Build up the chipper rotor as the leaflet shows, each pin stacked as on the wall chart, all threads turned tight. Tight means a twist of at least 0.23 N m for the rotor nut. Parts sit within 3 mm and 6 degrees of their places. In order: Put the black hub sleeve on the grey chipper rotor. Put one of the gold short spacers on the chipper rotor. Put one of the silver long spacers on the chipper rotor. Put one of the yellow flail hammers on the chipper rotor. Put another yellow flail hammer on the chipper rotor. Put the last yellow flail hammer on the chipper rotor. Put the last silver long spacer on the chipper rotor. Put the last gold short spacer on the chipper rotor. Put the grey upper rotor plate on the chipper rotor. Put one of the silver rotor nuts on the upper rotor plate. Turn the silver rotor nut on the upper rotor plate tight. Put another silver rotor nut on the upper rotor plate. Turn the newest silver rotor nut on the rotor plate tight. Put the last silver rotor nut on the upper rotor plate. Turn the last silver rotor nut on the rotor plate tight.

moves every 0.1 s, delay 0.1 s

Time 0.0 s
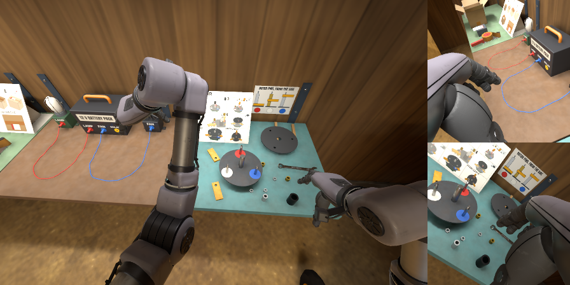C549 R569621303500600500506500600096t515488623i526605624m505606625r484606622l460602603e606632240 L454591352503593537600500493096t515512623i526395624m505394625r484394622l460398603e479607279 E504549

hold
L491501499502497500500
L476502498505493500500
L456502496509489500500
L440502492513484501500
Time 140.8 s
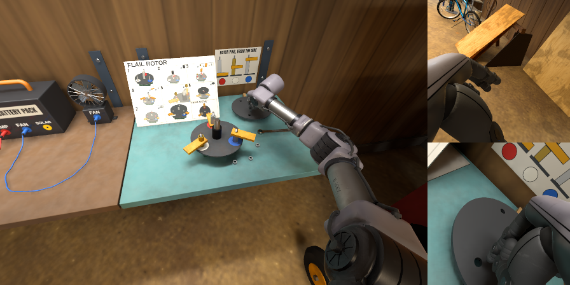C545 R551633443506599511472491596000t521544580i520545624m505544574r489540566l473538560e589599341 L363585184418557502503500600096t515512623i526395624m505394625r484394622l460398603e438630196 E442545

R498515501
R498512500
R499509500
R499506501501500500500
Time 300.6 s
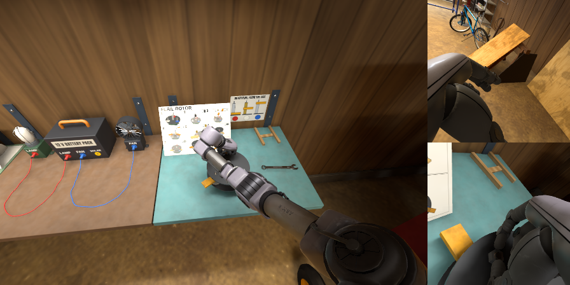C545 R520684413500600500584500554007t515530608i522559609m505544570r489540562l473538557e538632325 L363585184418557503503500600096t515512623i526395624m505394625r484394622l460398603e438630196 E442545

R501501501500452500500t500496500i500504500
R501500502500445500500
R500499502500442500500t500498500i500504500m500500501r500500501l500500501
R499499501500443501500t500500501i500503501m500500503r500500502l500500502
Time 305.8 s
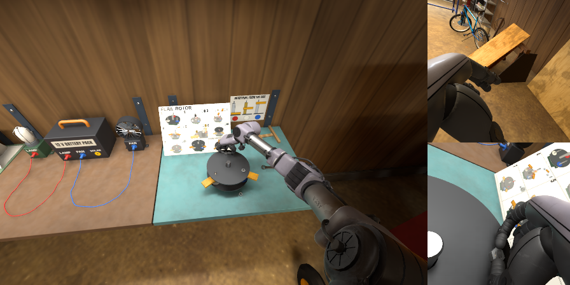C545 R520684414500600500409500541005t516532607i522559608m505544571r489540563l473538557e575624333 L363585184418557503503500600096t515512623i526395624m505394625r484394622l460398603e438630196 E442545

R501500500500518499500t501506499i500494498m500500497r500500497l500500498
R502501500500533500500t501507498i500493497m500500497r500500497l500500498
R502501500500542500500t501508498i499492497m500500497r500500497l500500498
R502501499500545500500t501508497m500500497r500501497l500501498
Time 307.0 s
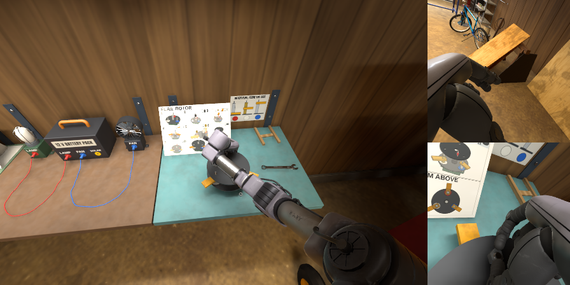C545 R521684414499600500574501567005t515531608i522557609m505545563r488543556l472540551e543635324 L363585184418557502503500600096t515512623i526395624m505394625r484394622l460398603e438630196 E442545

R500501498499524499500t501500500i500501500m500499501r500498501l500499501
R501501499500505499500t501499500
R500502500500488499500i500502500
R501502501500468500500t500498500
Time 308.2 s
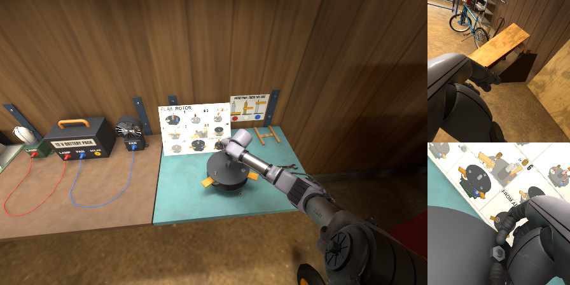C545 R520685414501600499444501583013t516527608i523566610m505543573r489540565l473537559e579631327 L363585184418557503503500600096t515512623i526395624m505394625r484394622l460398603e438630196 E442545

R499499502500456501500r500500501
R499498502500460501500
R498497501500474502500
hold
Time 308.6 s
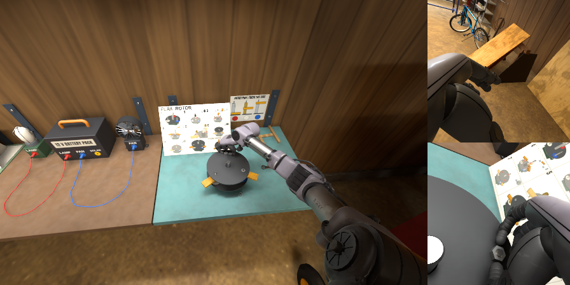C545 R520684414500600500409500542013t516527608i523566610m505543574r489540566l473537559e575624333 L363585184418557502503500600096t515512623i526395624m505394625r484394622l460398603e438630196 E442545

hold
R500501499499500500500
hold
hold
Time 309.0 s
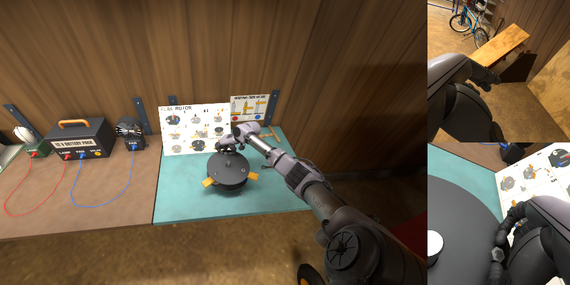C545 R520684414500600500409500541013t516527608i523566610m505543574r489540566l473537559e575624333 L363585184418557502503500600096t515512623i526395624m505394625r484394622l460398603e438630196 E442545

R500500500t500501500i500498500
R500499500500503500500t500505500i500494500
R501500501500518499500
R502501500500534499500i500495499
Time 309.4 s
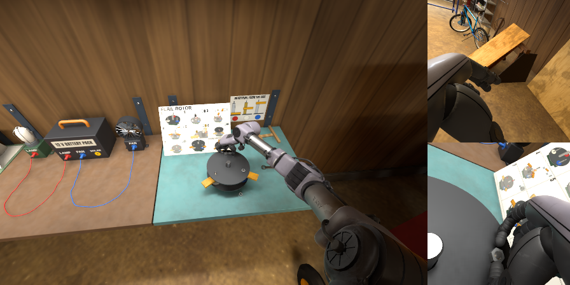C545 R520684415501600499414501550007t516530608i522561610m505543574r489540566l473537559e577625332 L363585184418557503503500600096t515512623i526395624m505394625r484394622l460398603e438630196 E442545

R500501498501543500500t500502500
R500500499501545501500t500499500i500499500
R501500499501547501500t501500499i500496498
R501501499501551500500t501504498i499494497m500500497r500500497l500501498
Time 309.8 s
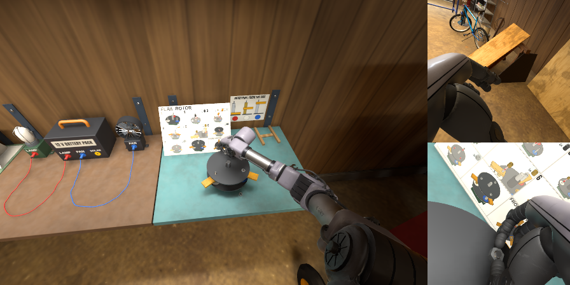C545 R520684414500600499462501592006t515531608i522560610m505543574r489540566l473537559e578633325 L363585184418557503503500600096t515512623i526395624m505394625r484394622l460398603e438630196 E442545

R501501499500555499500t501507497i499492496l500500497
R500501499500557499500m500500497r500500497
R500501498500558499500t502509497i500491496m500500497r500500497l500500498
R500501498500558499500m500500497l500500498
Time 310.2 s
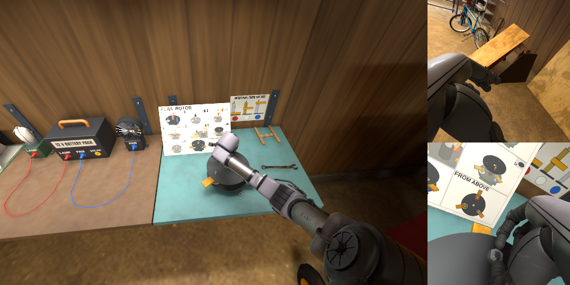C545 R521684414499600499542501591006t514530608i522558609m505544570r489540562l473538556e556639322 L363585184418557502503500600096t515512623i526395624m505394625r484394622l460398603e438630196 E442545

R499501498500554498500t502507498i499494498
R498501498500542498500t501503499i500499499m500500501r500500501l500500501
R498501498500524499500t501499500i500502500m500500502
R500502499500505499500i500502500
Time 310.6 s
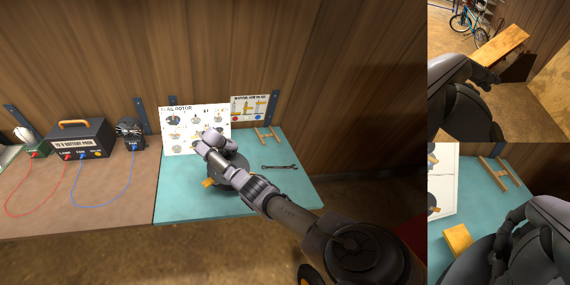C545 R521684413499600500585501552005t513531608i522558609m505543569r489540562l473538556e536631326 L363585184418557502503500600096t515512623i526395624m505394625r484394622l460398603e438630196 E442545

R500502500500488499500t500497500i500502500r500500501
R501501501500468500500i500502500
R501500501500452500500t500496500i500504500
R501500501500445500500i500505500m500500501
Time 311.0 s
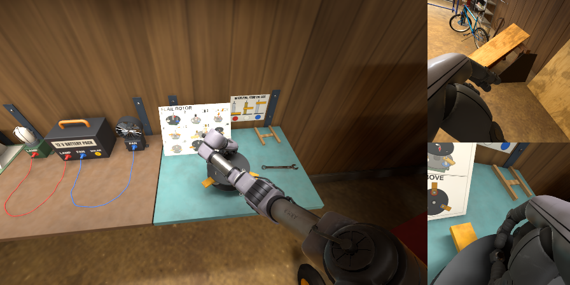C545 R521684414500600500558500582010t514528608i522561609m505544570r489540563l473538556e549638323 L363585184418557503503500600096t515512623i526395624m505394625r484394622l460398603e438630196 E442545

R500500501500443500500t501499501i500505501m500500502r500500502l500500502
R499499502500442501500m500500503
R499499501499443501500t501501500r500500502l500500502
R499498501499446501500m500500502r500500502l500500502
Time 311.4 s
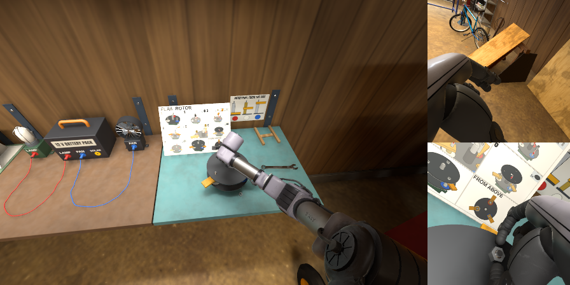C545 R520685414502600499478501598013t514527608i523566610m505543573r489540565l473538558e574636324 L363585184418557503503500600096t515512623i526395624m505394625r484394622l460398603e438630196 E442545

R499498501500451502500t501500500
R499499501500453502500
R499499501499455501500
R498498502499459501500t500502500i500498500
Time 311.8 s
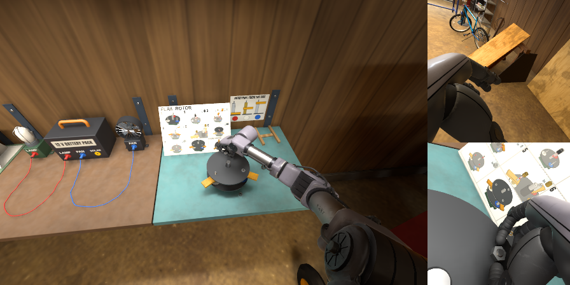C545 R520685414502600500421502561013t515527608i523566610m505543574r489540566l473538560e579627330 L363585184418557502503500600096t515512623i526395624m505394625r484394622l460398603e438630196 E442545

R498497501500474502500t500505500i499495500
Ri499495500
Ri499495500
Rt500502500
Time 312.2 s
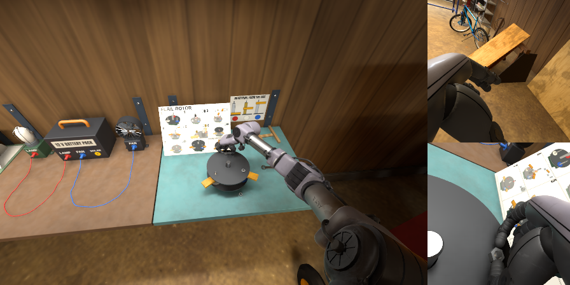C545 R520684414500600500409500541006t515531608i522560610m505543574r489540566l473538560e575624333 L363585184418557502503500600096t515512623i526395624m505394625r484394622l460398603e438630196 E442545

R500500501500500500500t500502500i500499500
Rt500500499i500498498
Rt501503498i500495497m500500498r500500498l500500498
Rt501506497i499492496m500500497r500500497
R500500500m500500497r500500497l500500497
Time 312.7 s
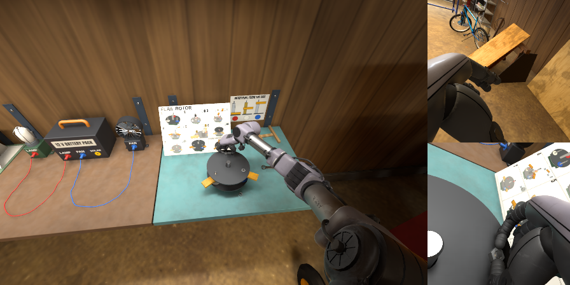C545 R520684414500600500409500541004t516532608i522558609m505544572r489540564l473538558e575624333 L363585184418557502503500600096t515512623i526395624m505394625r484394622l460398603e438630196 E442545

R500500500500503500500t501508497i499491496m500500497r500500497
R501501500500518500500m500500497r500500497l500500498
R502501500500534500500m500500497r500500497l500500498
R502501499500542500500m500500497r500500497l500500498
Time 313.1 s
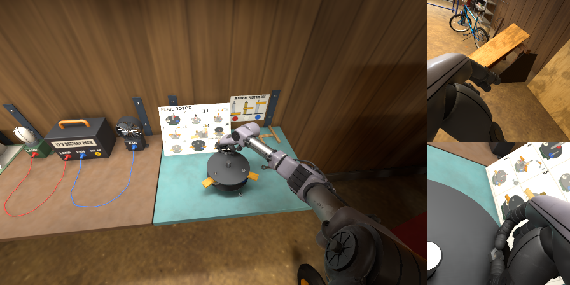C545 R520684414500600500422500563004t515532608i522558610m505544568r489540560l473538555e579626330 L363585184418557503503500600096t515512623i526395624m505394625r484394622l460398603e438630196 E442545

R502501499500545500500
R502501499500547500500t501506497i499492496m500500497r500501497l500501498
R502502499500551500500t501506498m500500497l500501498
R502502499500555500500t501505498i500493496l500501498
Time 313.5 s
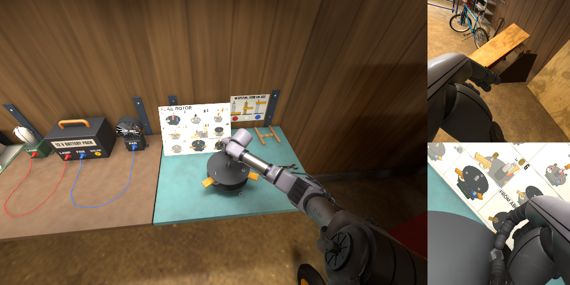C545 R520684414500600499480501598004t515532608i522558610m505544565r488541557l473539553e574635324 L363585184418557502503500600096t515512623i526395624m505394625r484394622l460398603e438630196 E442545

R501502498500557499500i500494497m500501498r500501499
R501502498500557499500r500502499l500501499
R501501498500558499500m500501499
R500501498500555498500t501505499i500496498
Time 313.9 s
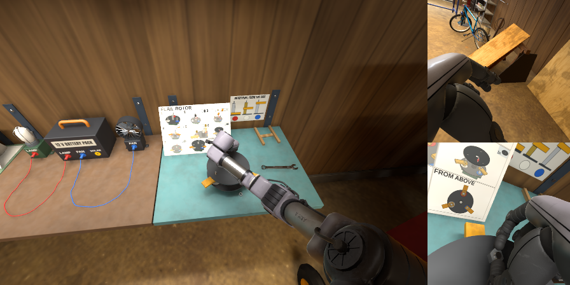C545 R521684414498600500560501580005t515531608i522557610m505545563r488543556l472540551e549637323 L363585184418557502503500600096t515512623i526395624m505394625r484394622l460398603e438630196 E442545

R500501498500540498500t500502500i500499500r500499500
R499501498500524498500t501500500i500501500l500499500
R500501499500505499500t501499500i500501500
R500501500499488500500t501499500i500502500
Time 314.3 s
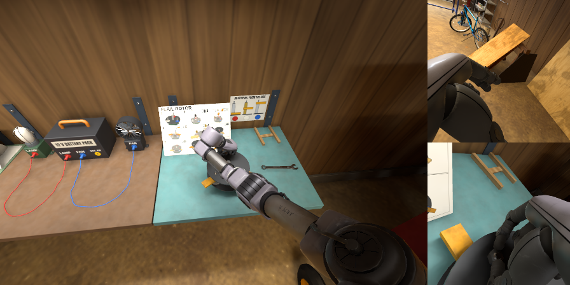C545 R520684413500600500585500552006t515530608i522558610m505545563r488542556l473539551e535631326 L363585184418557502503500600096t515512623i526395624m505394625r484394622l460398603e438630196 E442545

R502502501499468500500t500498500
R501501501500453500500t500496500i500504500
R501500501500444500500t500494500i501507500m500499504r500499503l500500503
R500499501500443501500m500499506r500499505l500499505
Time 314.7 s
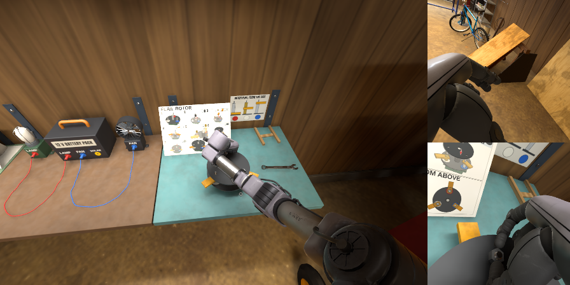C545 R521685414501600499540500592013t515526608i522563610m505544564r488542556l473539552e556639322 L363585184418557503503500600096t515512623i526395624m505394625r484394622l460398603e438630196 E442545

R499499502500442501500t500499501i500503500m500500506r500499507
R498499501500444501500t500502501m500500506r500499506l500499504
R498499501500448502500t500503500m500500505r500499505l500500503
R499498501500451502500m500499504
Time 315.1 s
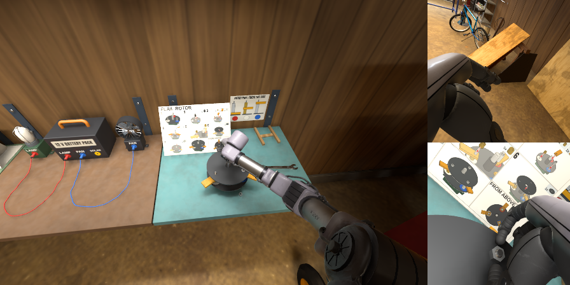C545 R520685414501600500460501592014t515526609i523566610m505544572r489540564l473538558e577633325 L363585184418557503503500600096t515512623i526395624m505394625r484394622l460398603e438630196 E442545

R499499501500453502500
R499499502499456501500m500500501l500500501
R498498501499459501500i500498500
R498497501500473502500t500504500i499495500
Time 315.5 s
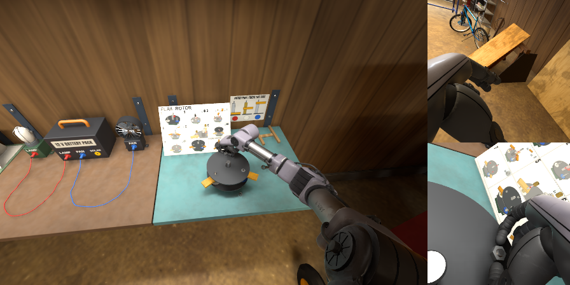C545 R520685414501600500412501548012t515527608i523565610m505543574r489540566l473538559e576625332 L363585184418557502503500600096t515512623i526395624m505394625r484394622l460398603e438630196 E442545

hold
Rt500504500i499495500
hold
Rt500502500
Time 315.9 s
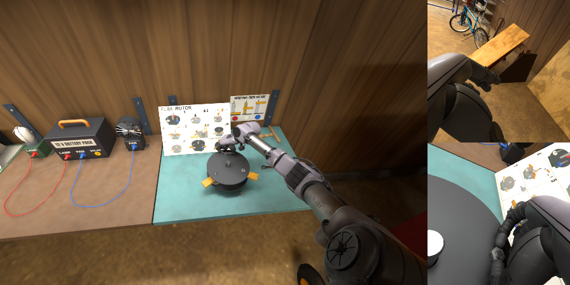C545 R520684414500600500409500541006t515531608i522560610m505543574r489540566l473538559e575624333 L363585184418557502503500600096t515512623i526395624m505394625r484394622l460398603e438630196 E442545

Rt500499500i500498499
Rt501502498i500495497m500500498r500501498l500500499
Rt501506497i500493496m500500497r500500497l500500497
Rt501507497i500493496m500500497r500500497
R501500500500503500500t500508497i499492496m500500497r500500497l500500498
R502501500500518499500m500500497r500500497l500500498
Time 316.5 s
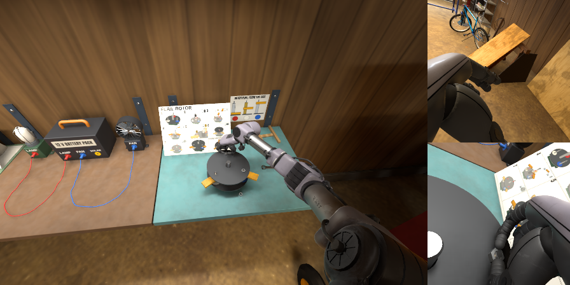C545 R519684414500600500409500542004t516532608i522558609m505544571r489540563l473538557e575624333 L363585184418557502503500600096t515512623i526395624m505394625r484394622l460398603e438630196 E442545

R502501500500534499500m500500497r500500497l500500498
R502501499500542500500t501507498i499491496m500500497r500501497l500500498
R502501499500545501500m500500497r500501497l500501498
R502501499500548500500
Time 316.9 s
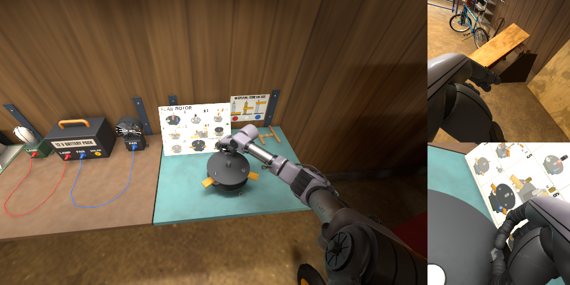C545 R520684414500600499439501579004t515532608i522558610m505544567r488541559l473538554e580630327 L363585184418557503503500600096t515512623i526395624m505394625r484394622l460398603e438630196 E442545

R502502499501552500500m500500497r500501498l500501498
R501502499501555499500t501506498i499492496l500501498
R501502499500556499500t501505498i499493496m500501498r500501499
R501502498500558499500i500494496r500501499l500501499
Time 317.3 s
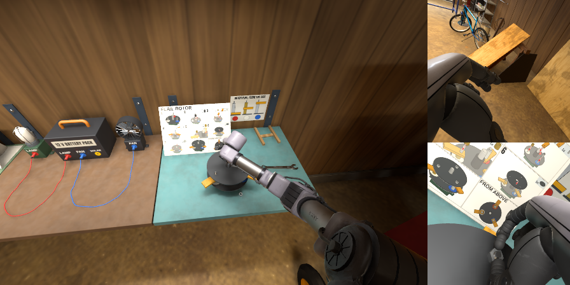C545 R520684414500600500512500599004t515531608i522558610m505544564r488542556l472539552e563639322 L363585184418557502503500600096t515512623i526395624m505394625r484394622l460398603e438630196 E442545

R501502498500557499500i499495497
R500501498500556499500t501504499i500496498
R499501498500540498500t500502500i500499500
R499501498500523498500t501500500i500501500r500499501
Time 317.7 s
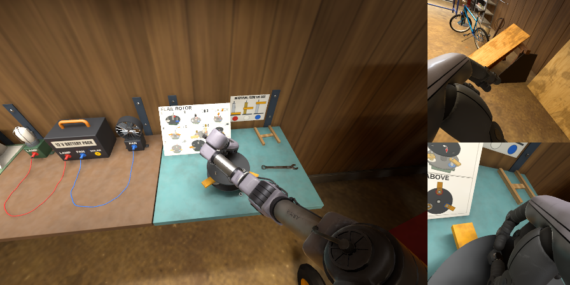C545 R521684413499600500579501561006t514531608i522557609m505545563r488543555l472540551e538632325 L363585184418557502503500600096t515512623i526395624m505394625r484394622l460398603e438630196 E442545

R500501499500505499500t501499500i500501500
R500501500500489500500i500502500
R501501501500468500500t500498500
R501501501500452500500t500496500i501503500
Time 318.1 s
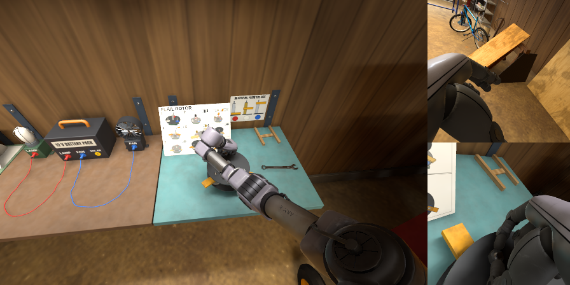C545 R521684413500600500578500562007t515530608i522559609m505545563r488542556l472540551e543635324 L363585184418557503503500600096t515512623i526395624m505394625r484394622l460398603e438630196 E442545

R501500501500445500500t500495500i501507500m500499503r500499502l500499503
R499499501500444501500m500500506r500499505l501498505
R498499502500443501500t500500501m500500506r500499505l501498506
R499499501500443501500m500500506r500499506
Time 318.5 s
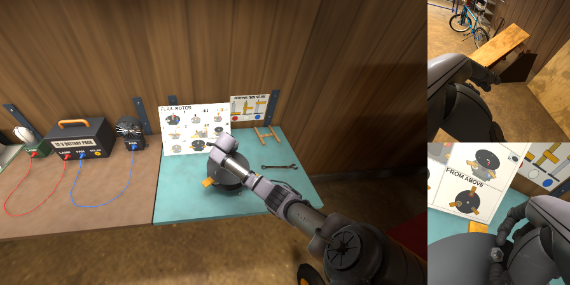C545 R521685414501600500510500600015t515525608i523565609m505544567r489541560l473538555e568638322 L363585184418557503503500600096t515512623i526395624m505394625r484394622l460398603e438630196 E442545

R499498501500446502500t500502500m500499505r500499505l500500503
R499498501499451502500l500500502
R498499501499453501500m500500502
R499499502500455501500
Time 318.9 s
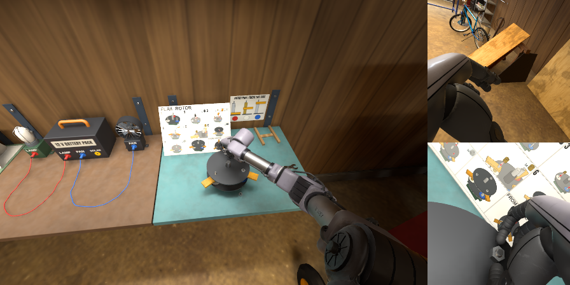C545 R520685414502600499438501578013t515527608i523566609m505543573r489540566l473538559e579628328 L363585184418557503503500600096t515512623i526395624m505394625r484394622l460398603e438630196 E442545

R499498502500459502500m500500501
R498497501500474502500
hold
R500500499
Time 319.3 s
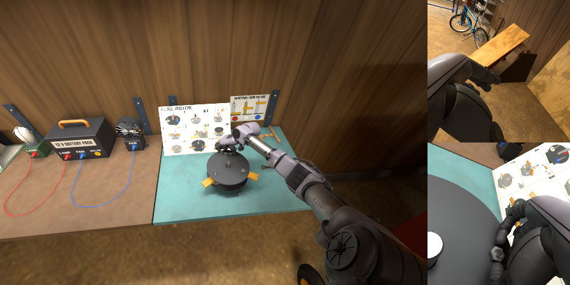C545 R519684414500600500409500541013t515527608i523566609m505543574r489540566l473538559e575624333 L363585184418557502503500600096t515512623i526395624m505394625r484394622l460398603e438630196 E442545

hold
R500500500500499500500
R499501500500492500500
R499503500500487500500
